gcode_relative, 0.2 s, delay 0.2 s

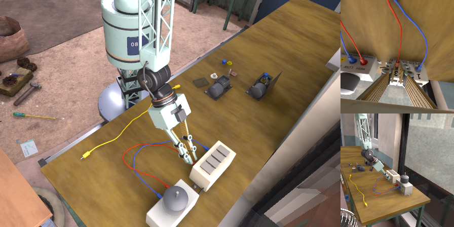R 856 -72 66, 58 23 -78, -37 93 0, 11. Base. Camera 1215 -423 885, -54 35 -77, 43 90 11

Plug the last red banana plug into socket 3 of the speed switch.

G91 G1 X5.7 Y2.2 Z-0.1 A0.0 B0.0 C0.0 S0.3
